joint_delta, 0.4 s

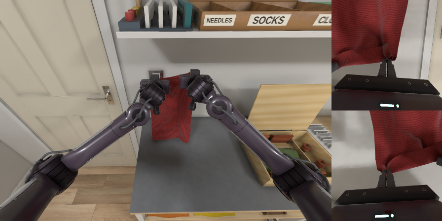R joints 48 28 -43 103 -2 -67 52, 703 -112 1241, 95 -2 -31, 2 100 0, 2. L joints 51 20 -54 97 16 -68 41, 701 40 1220, 95 -1 -31, 1 100 0, 2. Torso joints 831. Base. Head 0 42. Camera 141 -1 1548, 74 0 -67, 0 -100 0

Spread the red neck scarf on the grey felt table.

R561479486424521550484498 L546466517419491559494498 B500500500
